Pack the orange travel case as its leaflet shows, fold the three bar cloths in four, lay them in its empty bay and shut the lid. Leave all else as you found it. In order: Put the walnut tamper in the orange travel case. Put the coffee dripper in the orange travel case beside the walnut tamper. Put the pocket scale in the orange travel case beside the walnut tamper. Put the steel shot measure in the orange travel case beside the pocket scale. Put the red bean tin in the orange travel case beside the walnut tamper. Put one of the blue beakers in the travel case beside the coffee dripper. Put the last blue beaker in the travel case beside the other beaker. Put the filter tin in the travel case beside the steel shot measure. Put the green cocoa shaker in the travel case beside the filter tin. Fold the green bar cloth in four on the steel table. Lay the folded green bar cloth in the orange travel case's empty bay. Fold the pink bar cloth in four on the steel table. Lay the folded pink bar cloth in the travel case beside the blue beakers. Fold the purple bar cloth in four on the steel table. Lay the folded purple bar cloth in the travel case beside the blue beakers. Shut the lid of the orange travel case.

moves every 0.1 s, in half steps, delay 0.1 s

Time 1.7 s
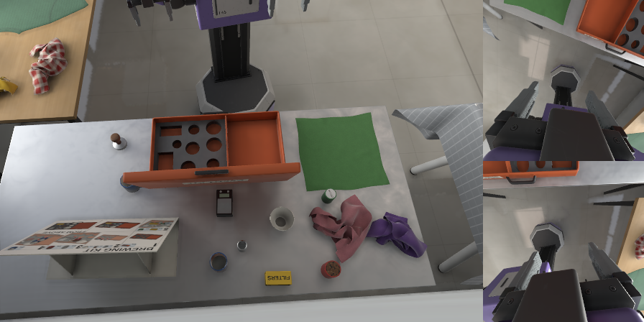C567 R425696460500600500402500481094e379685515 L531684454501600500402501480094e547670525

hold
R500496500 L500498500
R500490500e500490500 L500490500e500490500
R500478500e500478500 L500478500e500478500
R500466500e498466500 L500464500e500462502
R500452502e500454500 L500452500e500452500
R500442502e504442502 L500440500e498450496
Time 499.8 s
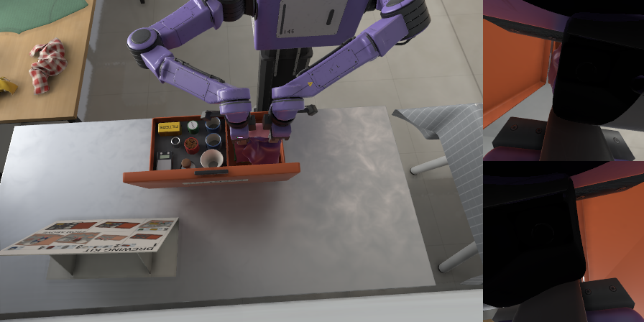C567 R495725363508600500505500400003e428681417 L519725364492600500495499600002e593644403

R500510504 L502510504
R500518506502502500500 L500520506e500514496
R499526510 L499526510502502500500
R499534514504502500500 L499532514
R498538520504500500500 L499536518
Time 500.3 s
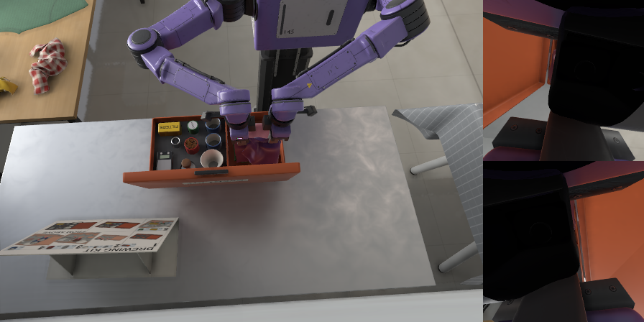C567 R495728364508600501504501400003e427683418 L519729365492600501496499600002e593646403

R498538526 L498538524502500500500
R498536530 L498538530
R497534534 L497534534
R499532536 L499532538
R499532538 L499530538
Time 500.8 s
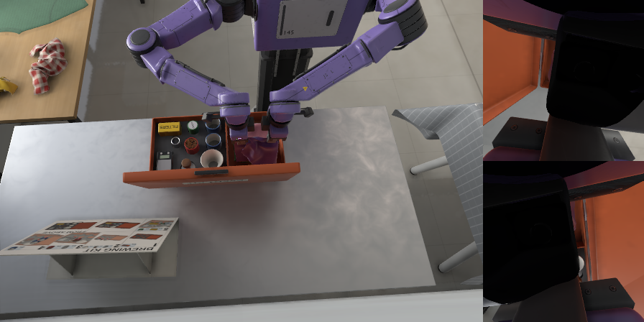C567 R494736369508600503504502400003e425685422 L519736371492600502496498600002e592647402

R499530538 L499530538
R499532538 L499532538
R499532538 L499532538
R499534536498500500500 L499534536498502500500
R499536534 L499536536
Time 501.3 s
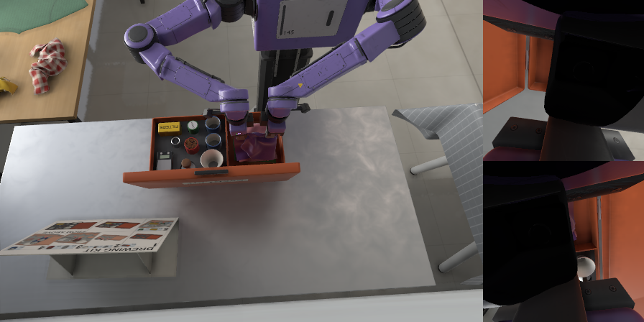C567 R494742377508600502504502400003e422685426 L518743378492600502496498600002e591646403

R499536534 L499536534496500500500
R499536534498500500500 L499536534e486504503
R499538534496500500500 L500536532496500500500e484504503
R498538532 L498538532e484508501
R498538532496500500500 L500540532e486512499
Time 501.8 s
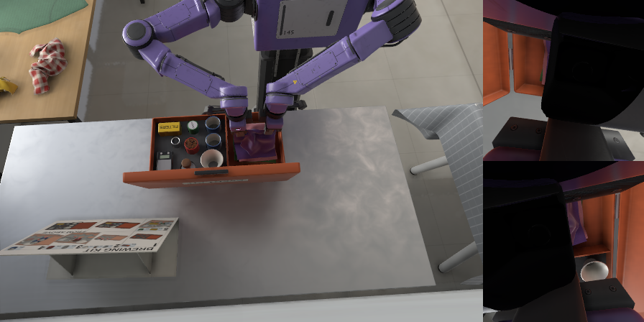C567 R493750384508600500504500400003e420686431 L518750385492600499496500600002e588647404

R498538530 L500538532496500500500e492518493
R500538532496500500500 L500538532e497524490
R500538530 L500538532496500500500e497526490
R500538530496500500500 L500540530496500500500e495530490
R500538530496500500500 L500538530494500500500e497530490
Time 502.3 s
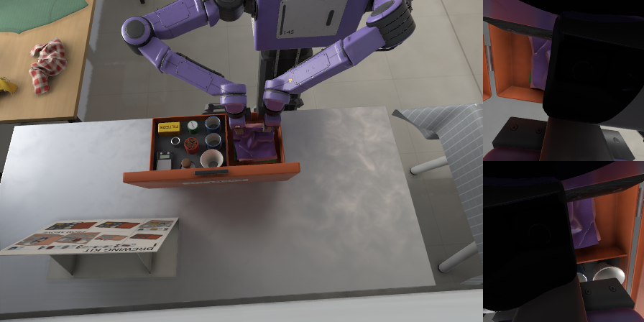C567 R493758390508600498504498400003e419687435 L518758391493600497496502600002e586651402

R500534528494502500500 L498534526e495526492
R500528524 L498530524496500502500e494522494
R499522518496500500500 L499524518e496516496
R499518514498500500500 L501518514498500502500e498516496
L499510508498500500500e502510496
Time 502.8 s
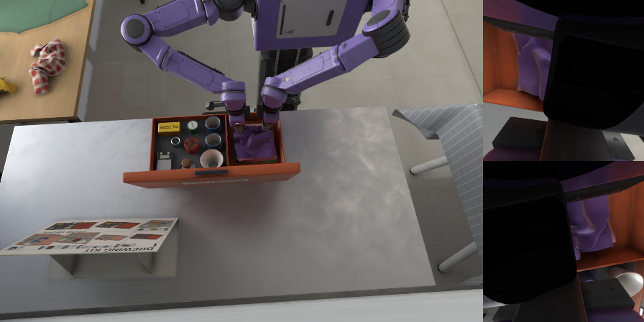C567 R493764395508600495504495400003e418688438 L517765397492600494496505600002e586656401

hold
hold
L500500500
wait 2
R502500504 L500500502
R502500506502500500500 L500498506502500500500e511510493
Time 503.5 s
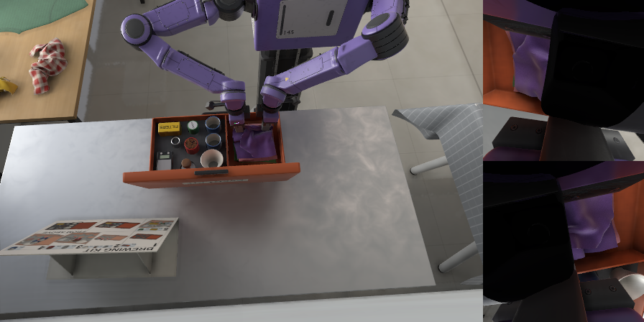C567 R493765396508600495504494400003e418688438 L517766397492600494496506600002e586657401

R499500510504500500500 L501498510504500500500e515518489
R499498512506500500500 L501498512506500500500e517522487
R499498516508500501500 L501500514508500501500e517518489
R501498518510500501500 L501500518510500501500
R500500520512500501500 L498500520512500501500
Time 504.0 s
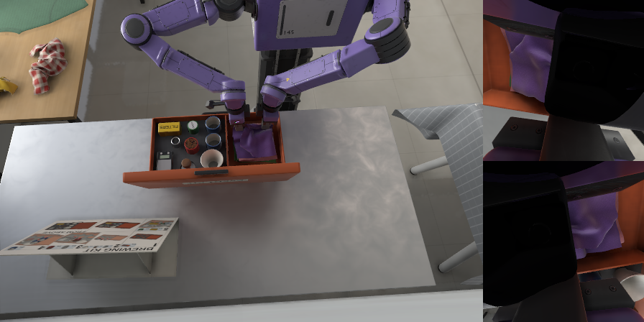C567 R493765398508600498504498400003e418687439 L517765399492600497496503600002e589660399

R498502520512500501500 L500500522512500499500
R499502518510500499500 L501502518510500499500
R499502516508500499500 L501502516508500501500
R501502514508500501500 L499502512506500500500
R501502510506500500500 L499502510506500500500
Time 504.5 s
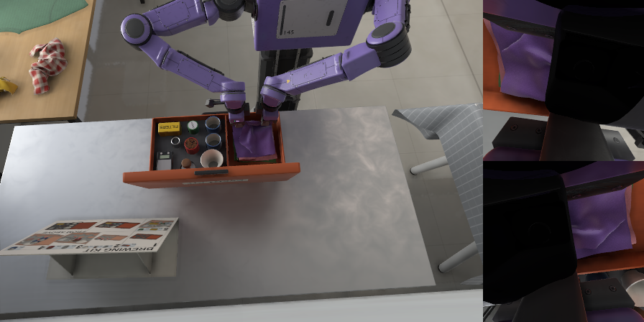C567 R492766402508600505504505400003e418687438 L517766403492600504496495600002e590662398

hold
R500500502
hold
hold
R500500500500500500519 L500500500500500500520
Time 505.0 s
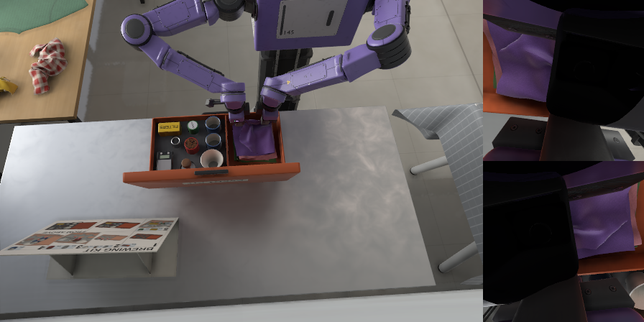C567 R492766403508599507504507400003e418688438 L517766404492599506496493600002e590663398

hold
hold
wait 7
R500498500 L500498500
R500496502502500500500 L500496502502500500500
R500492502 L500492502
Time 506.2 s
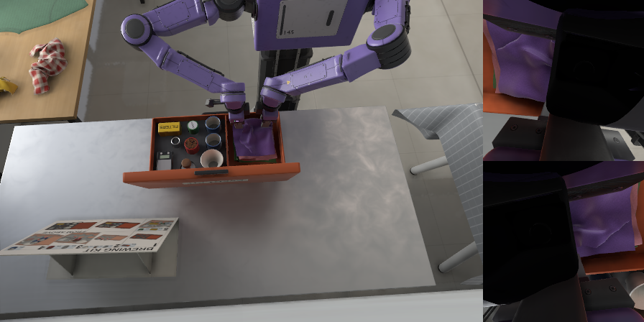C567 R492766403508599508504507400022e418688438 L517766404492599507496493600022e590663398

R502488502504500500500 L502488500504500500500
R502484500506500500500 L502484500506500500500
R502478500508500501500 L502478498506500500500
R500474498 L500474498506500500500
R500470494506500500500 L500470494506500500500
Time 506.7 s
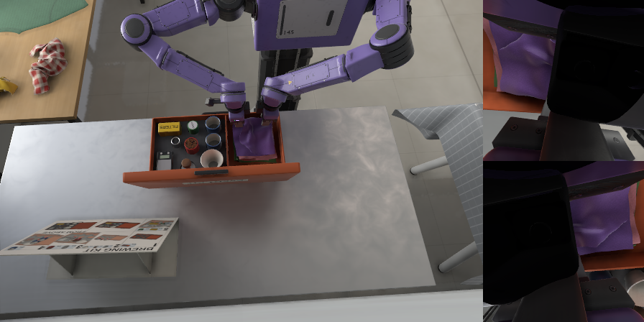C567 R492762403507599511504511401022e418687437 L517762404492599510496489599022e592662397

R499470492 L501470492
R499470490 L503470490
R499470488 L503470488
R499470486 L503470486e514492499
R499472486 L503472486
